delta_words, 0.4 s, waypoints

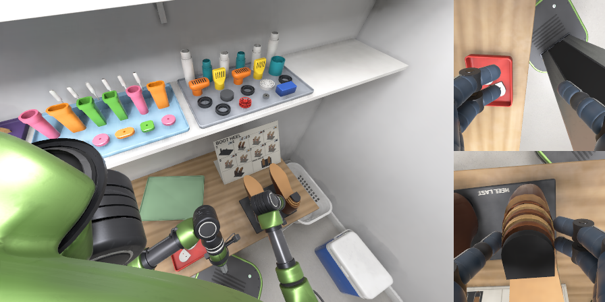R 195 822 235, 0 100 0, -90 0 -43, 49, tips 0 -34 145, 12 32 146, -12 32 146. L -30 757 62, 0 100 0, 43 0 -90, 58, tips 0 38 145, 12 -37 147, -12 -37 147. Base. Head 22 54. Camera 1828, 0 81 58, 100 0 0

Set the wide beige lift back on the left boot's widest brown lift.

R up 12 tipaway 0 open 17t500490500i500510500m500511500 L right 0t500500500i500500500m500500500 B500500500 E499500
